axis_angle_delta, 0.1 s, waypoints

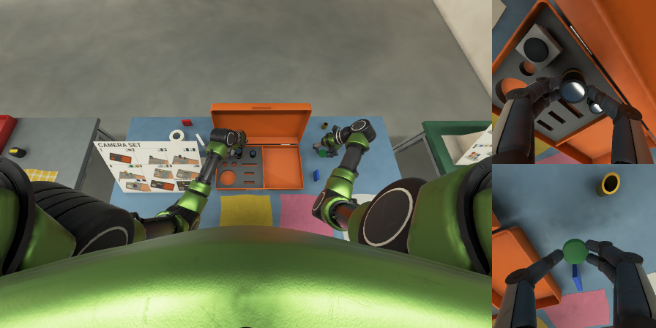R 482 -386 86, 0 -2 -100, -25 -97 2, 32, tips 0 -24 144, 12 25 146, -12 25 146. L 497 39 77, 1 0 -100, 69 -72 1, 34, tips 0 26 145, 12 -25 146, -12 -25 146. Base. Head 0 69. Camera 90 -1 939, 36 0 -93, 0 -100 0

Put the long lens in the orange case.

right position: 0.0 0.0 0.0; rotation: -0.14 -0.13 0.98 0.1; gripper: 1.7; thumb: 0.0 1.3 -0.4; index: 0.0 -1.0 -0.2; middle: 0.0 -1.1 -0.3
left position: 0.0 0.0 -0.6; rotation: 0.01 0.54 0.84 0.4; gripper: 1.9; thumb: 0.0 -1.4 -0.4; index: 0.0 1.0 -0.3; middle: 0.0 1.1 -0.4
base: -0.1 0.0 0.0
head: 0.0 -0.1
